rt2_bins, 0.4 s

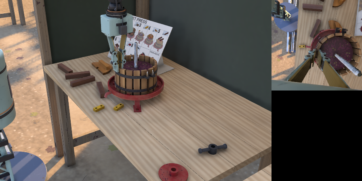R 577 -348 948, 1 0 -100, 100 1 1, 10. Camera -70 -1513 1531, 47 74 -47, 84 -54 0

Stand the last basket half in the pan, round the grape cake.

0 128 128 127 128 129 128 223
